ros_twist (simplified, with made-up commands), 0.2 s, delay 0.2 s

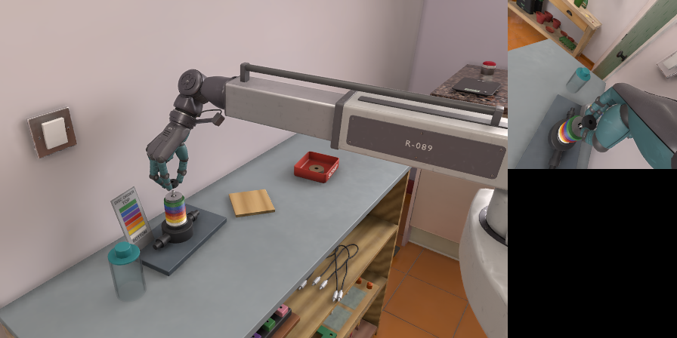R 777 -38 1030, -1 -1 -100, 42 91 -1, 21, tips 15 27 122, 23 62 123, 7 64 123, -8 29 64, -17 31 57. Base. Camera 328 713 1535, 27 -83 -48, -95 -31 -1

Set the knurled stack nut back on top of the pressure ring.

twist: {linear: {x: 0.002, y: -0.001, z: 0.000}, angular: {x: 0.00, y: 0.00, z: 0.00}}
gripper: {position: 0.006}
thumb: {thumb_x: -0.004, thumb_y: 0.000, thumb_z: -0.005}
index: {index_x: 0.000, index_y: 0.000, index_z: 0.000}
middle: {middle_x: 0.000, middle_y: 0.000, middle_z: 0.000}
ring: {ring_x: 0.000, ring_y: 0.000, ring_z: 0.000}
little: {little_x: 0.000, little_y: 0.000, little_z: 0.000}
cmd_vel: {linear: {x: 0.000, y: 0.000}, angular: {z: 0.00}}
